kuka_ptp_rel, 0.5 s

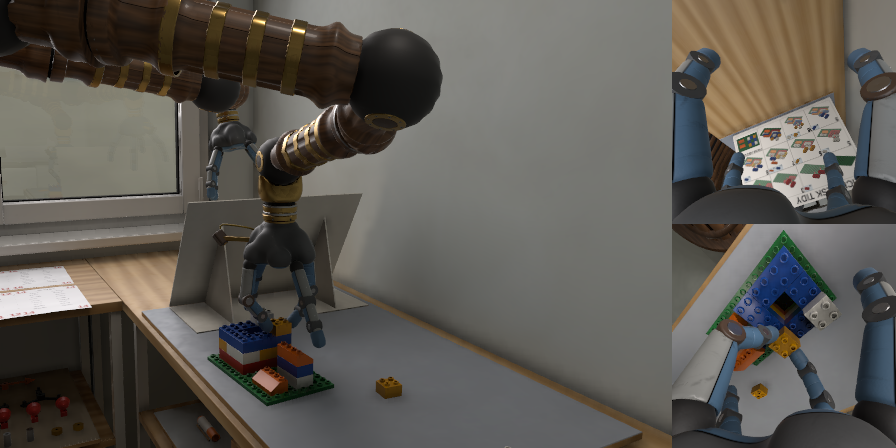R joints 36 82 -112 119 72 -75 84, 526 -74 98, 0 0 -100, 100 5 0, 28, tips 0 -23 178, 115 0 177, 0 25 179, -129 0 171. L joints -5 81 85 78 -70 -104 132, 725 556 252, 10 -23 -97, 92 38 0, 195, tips 0 110 179, 110 0 179, 0 -110 179, -110 0 179. Torso joints 364. Base. Camera 33 -1056 469, 52 84 -18, 85 -52 2

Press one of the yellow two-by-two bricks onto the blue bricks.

R: PTP_REL {A1 4.88, A2 4.56, A3 2.53, A4 3.17, A5 4.55, A6 -0.47, A7 -4.36}
R: GRIP(39.4)
R: SET_thumb({thumb_x 0.0, thumb_y -8.0, thumb_z 1.0})
R: SET_index({index_x 21.0, index_y 0.0, index_z -12.4})
R: SET_middle({middle_x 0.0, middle_y 4.2, middle_z 1.1})
R: SET_ring({ring_x -12.3, ring_y 0.0, ring_z -9.5})
L: PTP_REL {A1 -0.09, A2 -0.03, A3 0.01, A4 0.24, A5 0.02, A6 -0.03, A7 -0.15}
